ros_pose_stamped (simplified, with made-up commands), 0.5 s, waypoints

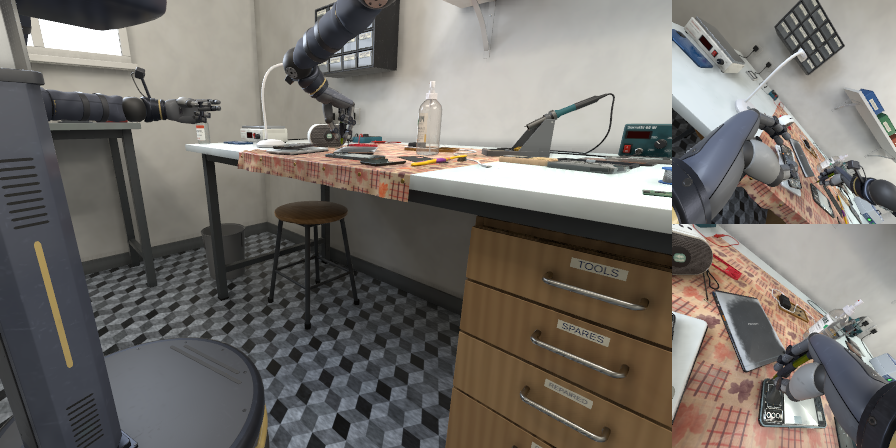R 585 -164 818, 15 -7 -99, 86 -48 17, 5, tips 14 37 124, 25 57 126, 6 55 125, -10 43 56, -22 42 51. L 471 229 904, 29 -96 0, -96 -29 0, 35, tips 15 -22 124, 24 -72 125, 6 -72 125, -10 -40 66, -22 -39 59. Base. Camera -283 -670 856, 82 49 -29, 52 -86 0
right_pose: {position: {x: 0.5854, y: -0.1642, z: 0.8183}, orientation: {x: 0.858, y: 0.507, z: 0.046, w: 0.070}}
right_gripper: {position: 0.0046}
right_thumb: {thumb_x: 0.0144, thumb_y: 0.0368, thumb_z: 0.1242}
right_index: {index_x: 0.0247, index_y: 0.0575, index_z: 0.1258}
right_middle: {middle_x: 0.0060, middle_y: 0.0553, middle_z: 0.1250}
right_ring: {ring_x: -0.0099, ring_y: 0.0429, ring_z: 0.0557}
right_little: {little_x: -0.0217, little_y: 0.0417, little_z: 0.0510}
left_pose: {position: {x: 0.4705, y: 0.2294, z: 0.9044}, orientation: {x: 0.568, y: -0.422, z: 0.569, w: 0.420}}
left_gripper: {position: 0.0349}
left_thumb: {thumb_x: 0.0154, thumb_y: -0.0221, thumb_z: 0.1241}
left_index: {index_x: 0.0236, index_y: -0.0720, index_z: 0.1252}
left_middle: {middle_x: 0.0060, middle_y: -0.0719, middle_z: 0.1253}
left_ring: {ring_x: -0.0097, ring_y: -0.0399, ring_z: 0.0657}
left_little: {little_x: -0.0216, little_y: -0.0385, little_z: 0.0593}
base: {forward: 0.0000, left: 0.0000, turn_left: 0.000}

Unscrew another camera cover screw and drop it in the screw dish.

right_pose: {position: {x: 0.5851, y: -0.1648, z: 0.8142}, orientation: {x: 0.858, y: 0.508, z: 0.043, w: 0.069}}
right_gripper: {position: 0.0225}
right_thumb: {thumb_x: 0.0153, thumb_y: 0.0282, thumb_z: 0.1241}
right_index: {index_x: 0.0242, index_y: 0.0660, index_z: 0.1257}
right_middle: {middle_x: 0.0060, middle_y: 0.0658, middle_z: 0.1249}
right_ring: {ring_x: -0.0099, ring_y: 0.0409, ring_z: 0.0597}
right_little: {little_x: -0.0207, little_y: 0.0395, little_z: 0.0562}
left_pose: {position: {x: 0.4713, y: 0.2292, z: 0.9041}, orientation: {x: 0.568, y: -0.421, z: 0.569, w: 0.420}}
left_gripper: {position: 0.0346}
left_thumb: {thumb_x: 0.0156, thumb_y: -0.0221, thumb_z: 0.1244}
left_index: {index_x: 0.0236, index_y: -0.0715, index_z: 0.1252}
left_middle: {middle_x: 0.0060, middle_y: -0.0720, middle_z: 0.1253}
left_ring: {ring_x: -0.0098, ring_y: -0.0399, ring_z: 0.0657}
left_little: {little_x: -0.0214, little_y: -0.0390, little_z: 0.0587}
base: {forward: 0.0000, left: 0.0000, turn_left: 0.001}
